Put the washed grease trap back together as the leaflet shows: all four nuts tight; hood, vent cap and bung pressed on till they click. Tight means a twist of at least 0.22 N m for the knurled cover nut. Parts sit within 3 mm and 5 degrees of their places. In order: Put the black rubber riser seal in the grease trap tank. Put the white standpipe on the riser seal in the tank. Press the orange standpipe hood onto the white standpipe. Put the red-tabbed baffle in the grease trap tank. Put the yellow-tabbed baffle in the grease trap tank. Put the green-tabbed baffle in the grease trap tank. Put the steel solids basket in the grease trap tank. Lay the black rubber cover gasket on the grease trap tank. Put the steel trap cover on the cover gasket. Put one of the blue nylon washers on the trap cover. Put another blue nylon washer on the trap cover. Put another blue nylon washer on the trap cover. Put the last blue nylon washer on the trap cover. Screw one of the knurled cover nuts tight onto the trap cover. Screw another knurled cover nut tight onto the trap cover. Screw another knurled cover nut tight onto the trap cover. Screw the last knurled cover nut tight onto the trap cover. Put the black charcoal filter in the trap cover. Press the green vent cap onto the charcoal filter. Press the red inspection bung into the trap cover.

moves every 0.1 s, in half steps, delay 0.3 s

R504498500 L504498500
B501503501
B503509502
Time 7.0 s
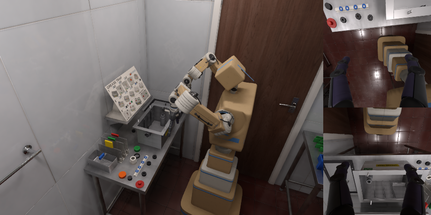C533 R547718585500600500458500409126t500426646i500574647e588636620 L521715516500600500542500591126t500575646i500426647e533631464

B505519504
B508529506
B511537507
B513546509
L500498498 B514553511
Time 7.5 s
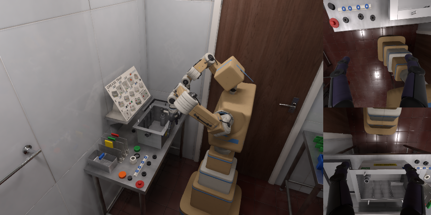C533 R541718577500600500459500409126t500426646i500574647e583636614 L515715508500600500541500591126t500575646i500426647e529631457

B516559512
B518564513
B519568514
B519569514
B518568514
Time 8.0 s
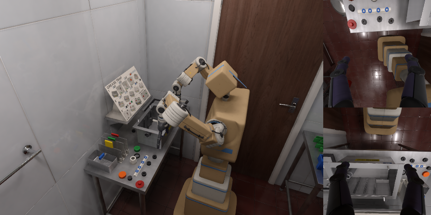C533 R519718550500600500463500407126t500426646i500574647e561636590 L497715480500600500537500593126t500575646i500426647e514631431

B518568514
B518564513
B517561513
B515556512
B513548510
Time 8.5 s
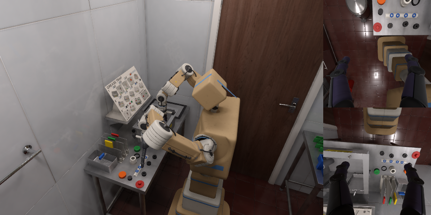C533 R498718519500600500467500406126t500426646i500574647e535636559 L478715448500600500533500595126t500575646i500426647e496631397

B511540508
B509533507
B507523505
R504498502 B504513503
hold
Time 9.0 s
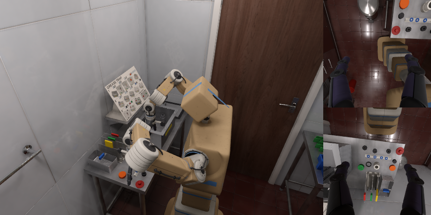C533 R483718496500600500471500404126t500426646i500574647e519636538 L466715424500600500529500596126t500575646i500426647e485631375

hold
hold
hold
hold
hold
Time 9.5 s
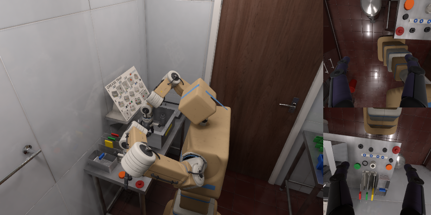C533 R481718494500600500471500404126t500426646i500574647e516636534 L464715421500600500529500596126t500575646i500426647e484631371

hold
hold
R508490505500506500500t500510500i500490500
R511486509500514500500t500512500i500488500e510488505
R519506516500522500500t500511500i500489500e508494519
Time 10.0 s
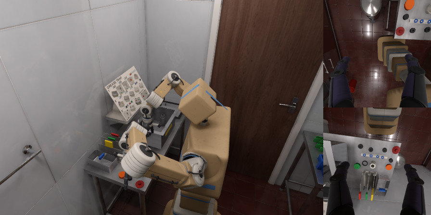C533 R480718493500600500471500404126t500426646i500574647e516636534 L464715421500600500529500596126t500575646i500426647e484631371

R526534524500528500500t500508499i500490499e497512534
R529552539500532500500t500506500i500489500
R525554551500534500500t500506500i500489500
R521554558500532500500t500506500i500488500
R512554563500532500500t500507500i500489500
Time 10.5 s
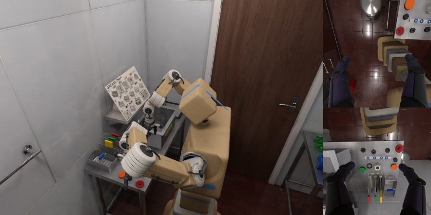C533 R485723498500600500452500412099t500441646i500557647e517637541 L464715421500600500529500596126t500575646i500426647e484631371

R497556558500532500500t500507500i500489500
R477556548500532502500t500508500i500495500
R462556539502532502500t500508500i500495500
R455554534502532502500t500508500i500496500
R449554529500534502500t500508500i500496500
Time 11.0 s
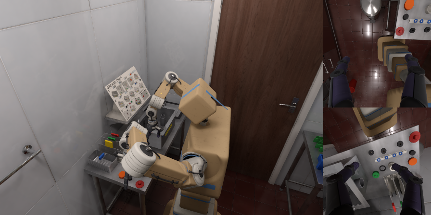C533 R485739513500600500428500430074t500451646i500541647e514648554 L464715421500600500529500596126t500575646i500426647e484631371

R445556527500534502500t500499500i500495499
R441556525500532502500t500511499i500479496
R440558523500532502500t500504499i500494499
R438560520500532502500t500516498i500483497
R440562521500532502500t500498500i500511502
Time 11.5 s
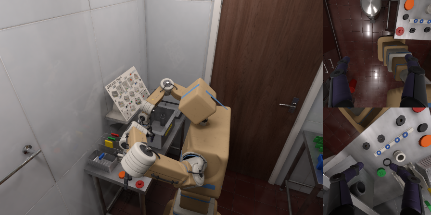C533 R469755521501600500410501457050t500462646i500529645e509660552 L464715421500600500529500596126t500575646i500426647e484631371

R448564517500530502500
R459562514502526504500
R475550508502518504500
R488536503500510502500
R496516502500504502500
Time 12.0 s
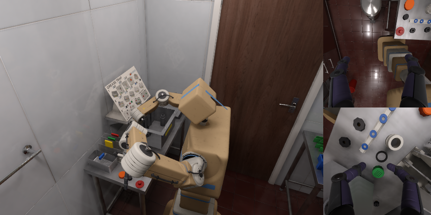C533 R456771526501600500402501481055t500464646i500535647e503677542 L464715421500600500529500596126t500575646i500426647e484631371

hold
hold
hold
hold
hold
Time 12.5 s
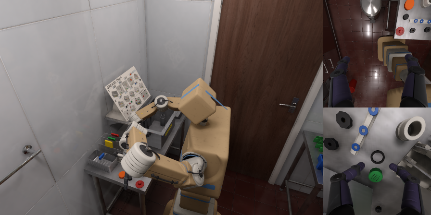C533 R454776526500600500401500486057t500463646i500537647e502681539 L464715421500600500529500596126t500575646i500426647e484631371

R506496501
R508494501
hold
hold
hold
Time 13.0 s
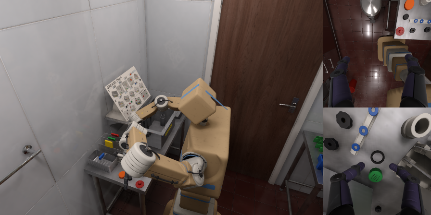C533 R454776526500600500401500485057t500463646i500537647e502681540 L464715421500600500529500596126t500575646i500426647e484631371

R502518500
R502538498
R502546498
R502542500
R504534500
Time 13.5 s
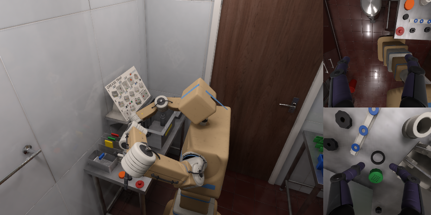C533 R454780526500600500401500486058t500463646i500537647e502684538 L464715421500600500529500596126t500575646i500426647e484631371

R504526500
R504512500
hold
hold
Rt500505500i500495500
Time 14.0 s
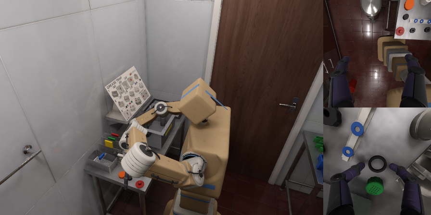C533 R454788526500600500401500485057t500463646i500537647e502691535 L464715421500600500529500596126t500575646i500426647e484631371

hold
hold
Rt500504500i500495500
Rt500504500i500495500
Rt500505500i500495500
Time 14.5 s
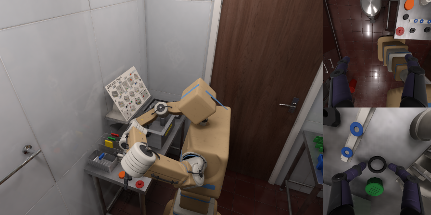C533 R454788526500600500401500485050t500467646i500533647e502691535 L464715421500600500529500596126t500575646i500426647e484631371

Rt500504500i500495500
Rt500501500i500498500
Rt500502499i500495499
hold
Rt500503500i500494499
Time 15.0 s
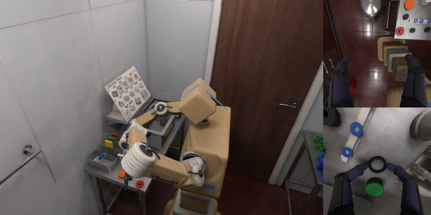C533 R454788526500600500401500485043t500471646i500530647e502691535 L464715421500600500529500596126t500575646i500426647e484631371

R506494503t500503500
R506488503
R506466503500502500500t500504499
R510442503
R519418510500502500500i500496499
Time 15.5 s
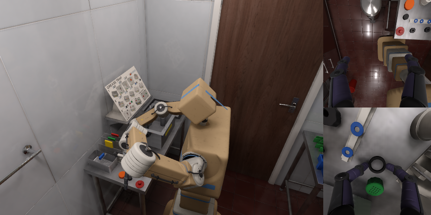C533 R454787526500600500401500486039t500472646i500528646e502690536 L464715421500600500529500596126t500575646i500426647e484631371

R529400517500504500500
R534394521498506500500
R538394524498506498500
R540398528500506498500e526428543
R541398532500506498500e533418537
